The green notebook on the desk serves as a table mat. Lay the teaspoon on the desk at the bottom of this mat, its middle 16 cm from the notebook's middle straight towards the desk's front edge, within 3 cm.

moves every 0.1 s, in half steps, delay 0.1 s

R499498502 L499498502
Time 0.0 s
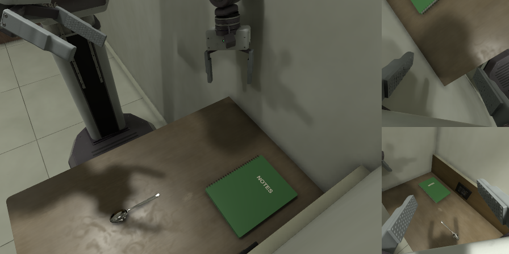C553 R465557332588539474492459409104e352489340 L535618384517593467407526526104e489507385

R501512498502498501500
R502530490503492503500e488552453
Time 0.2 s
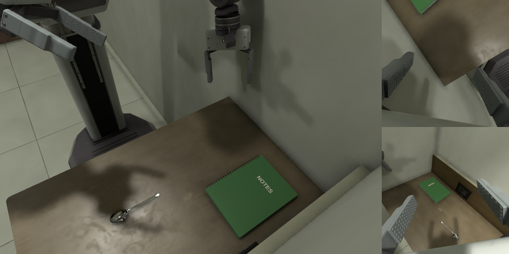C553 R465558332588539475492459409104e351490339 L535618384517593467407526526104e489506385

R504554478506488507500e478592426 L499500502
R504574467510484508500e473620417
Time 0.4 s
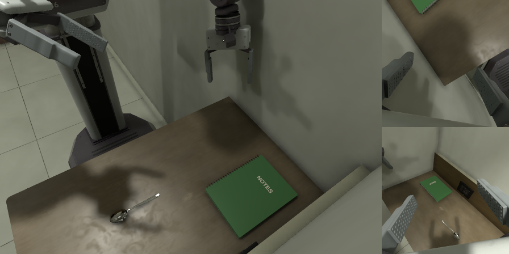C553 R466564329588543481499461408104e349498332 L535618384517593467407526526104e489506385

R504590461512482509500e477632423
R502594460510482508500e482628438
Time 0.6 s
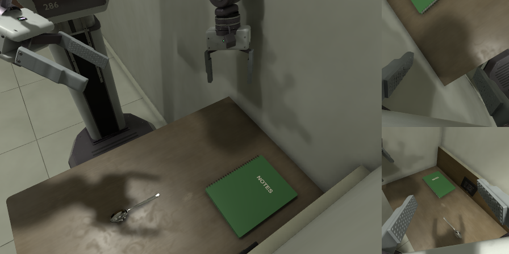C553 R466572326588545487504464407104e347511324 L535618383517593468407526526104e489507385

R504598461510484508500e491622450
R505598463509484510489e500614460
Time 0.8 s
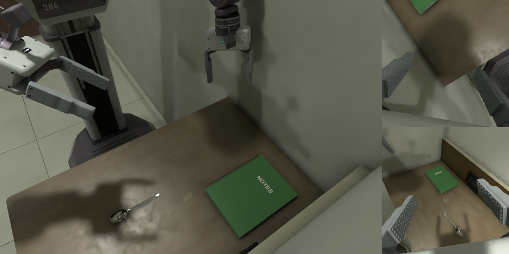C553 R466584320587549495512469406104e345523319 L535618383517593468407526526104e489506385

R507600464509482510500e516590469
R508600462510482508479e528568476
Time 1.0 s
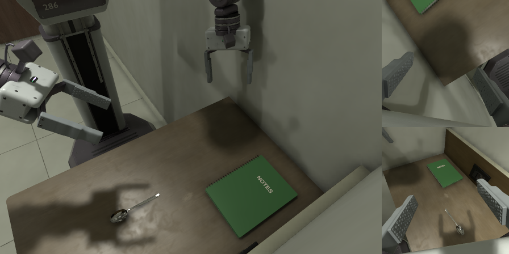C553 R467594316586552502519472406092e346533316 L535618384517593468407526526104e489506385

R509602463512482509500e538562478
R509600465511484510482e542564479
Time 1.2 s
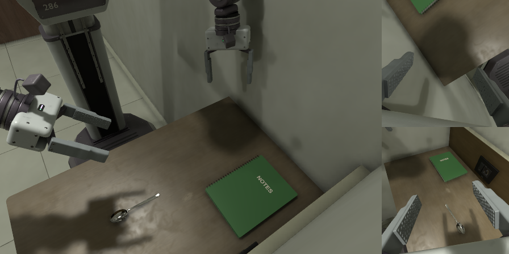C553 R468602313584553508524476406082e349539314 L535618384517593468407526526104e489507385

R508602467509484510500e547560481
R509602469510484508482e559552484
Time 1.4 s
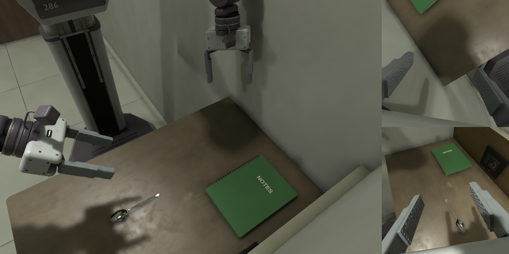C553 R468613309582556515530480407070e353545312 L535618383517593468407526526104e489506385

R510602472510484508500
R512604474509482510483
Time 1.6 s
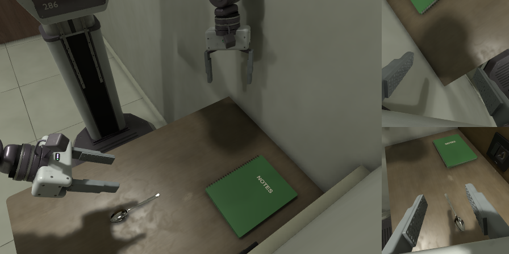C553 R469623306579557522537485408060e360550310 L535618383517593468407526526104e489506385

R513600481509482510500
R516594487509484510500
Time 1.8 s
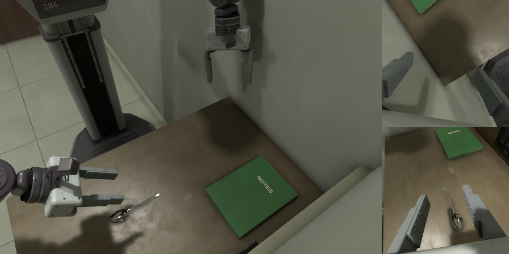C553 R471634304575559529543490410048e368556310 L535618383517593468407526526104e489506385

R515582493509486510500
R513570500508486507500
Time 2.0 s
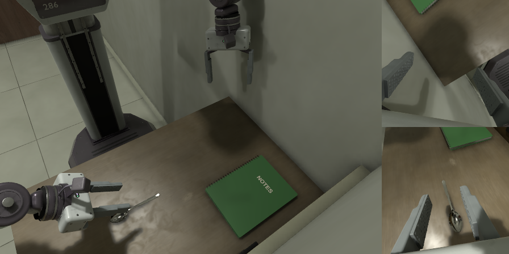C553 R473645303571560537549495413048e375562310 L535618383517593468407526526104e489506385

R511552506506488507500
R507534509504490506500
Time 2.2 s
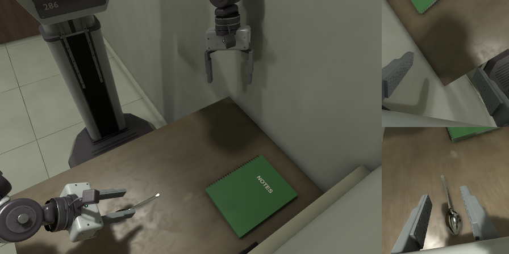C553 R474650303568561541553498415048e381566311 L535618383517593468407526526104e489506385

R505516508503494503500
R500506504
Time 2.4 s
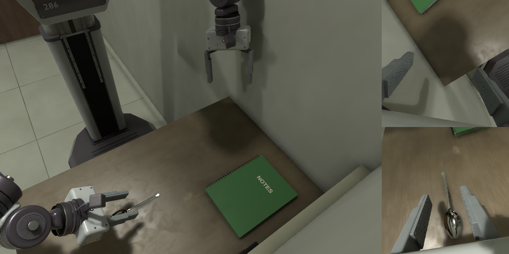C553 R474651304566561543555500416048e384568312 L535618384517593468407526526104e489506385

hold
hold
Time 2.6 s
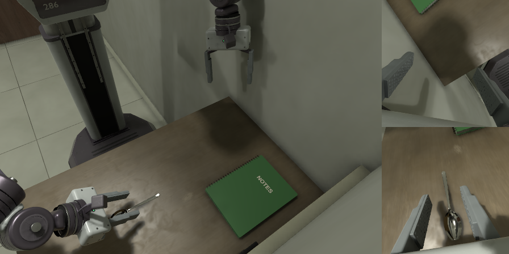C553 R474651304566561543555500416048e385568312 L535618384517593468407526526104e489506385

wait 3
R499496504
hold
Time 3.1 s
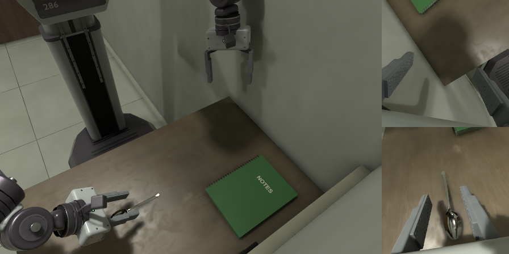C553 R474651304566561543555500416048e384568312 L535618384517593468407526526104e489506385

R499496504
hold
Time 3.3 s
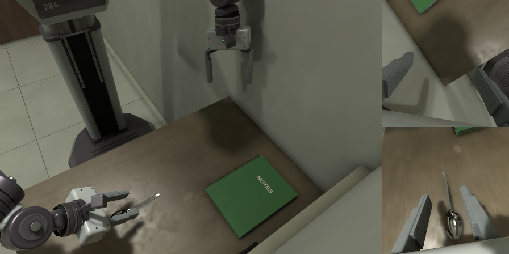C553 R474651304566561543555500416048e384568312 L535618384517593468407526526104e489506385

hold
R501500503500500500490
R508510507
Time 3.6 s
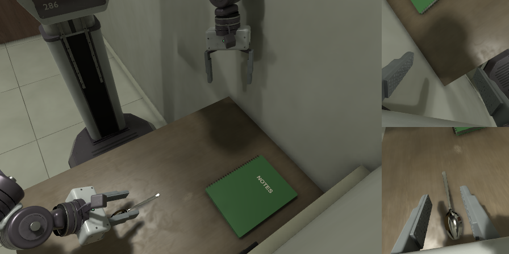C553 R474651304567561543555500416045e384568312 L535618384517593468407526526104e489506385

R515522512499498502480
R516528514
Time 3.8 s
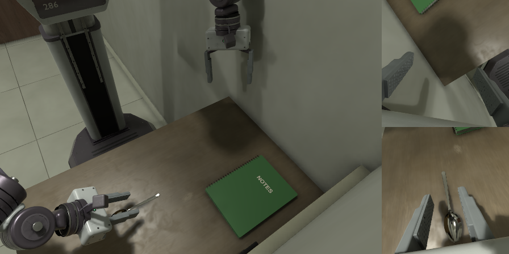C553 R476654305566561544555500417029e386570312 L535618384517593468407526526104e489506385

R513526511500500500487
R507520509500500500500
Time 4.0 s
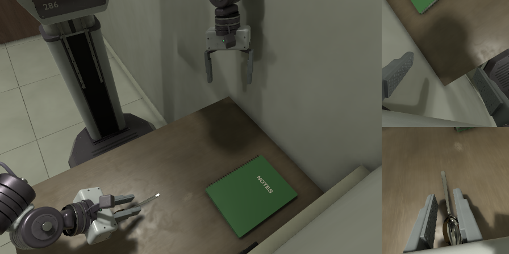C553 R477656306566561544555500417023e388572313 L535618384516593468407526526104e489506385

R502514505
R501504503
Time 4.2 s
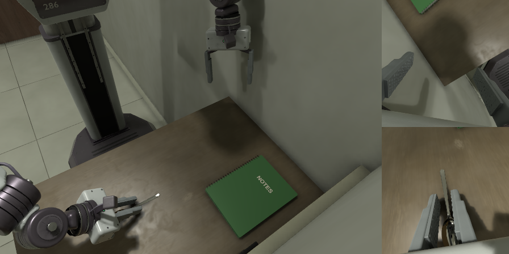C553 R478658306566561544556500417020e390573314 L535618384517593468407526526104e489506385

hold
hold
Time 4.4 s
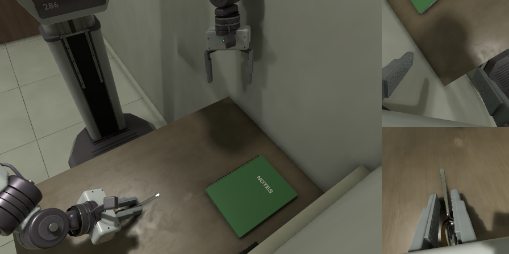C553 R478658306566561544556500417020e390574314 L535618384517593468407526526104e489506385

R499498502500500500480
hold
hold
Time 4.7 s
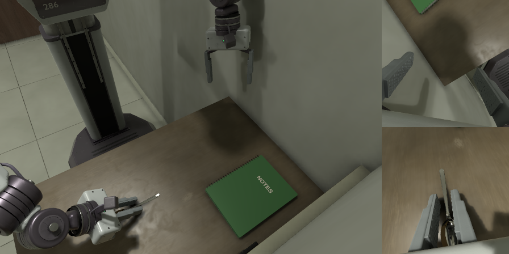C553 R478658306566561544556500417015e390574314 L535618384517593468407526526104e489506385

R499498504
hold
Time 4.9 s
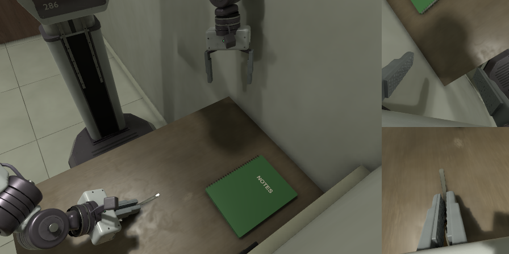C553 R478658306566561544556500417005e390574314 L535618384517593468407526526104e489506385

hold
R499496502
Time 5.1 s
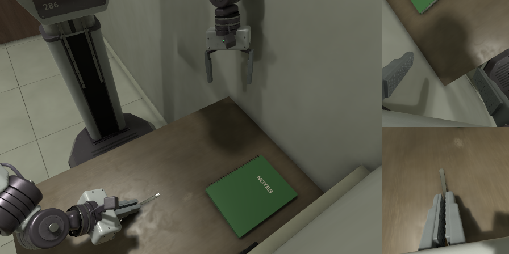C553 R478658306566561544556500417005e390574314 L535618384517593468407526526104e489506385

R499486502
R499474504
